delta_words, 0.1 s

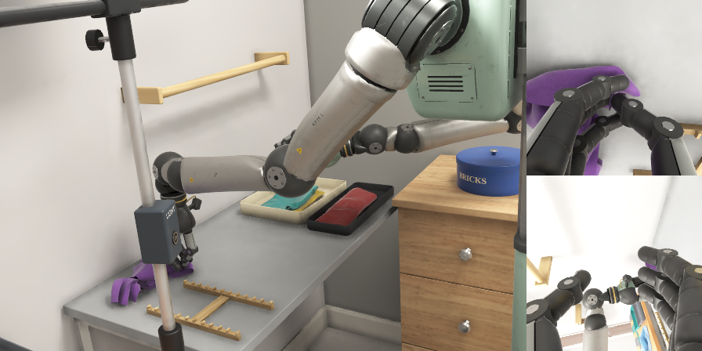R 14 423 1441, -97 16 15, 16 99 -4, 50, tips 0 -34 145, 23 33 147, 0 33 146, -23 33 147. L -253 600 1256, -3 100 2, 84 3 -54, 0, tips 0 5 145, 23 5 143, 0 -11 148, -23 7 143. Base. Camera 1393, -3 31 95, 100 9 0

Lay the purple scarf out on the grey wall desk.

R right 0 open 1t500501500i500499500m500499500r500500500 L right 1 up 9 tipaway 1 tipleft 1t500486492i500500500m500514495r500499500 B500500500
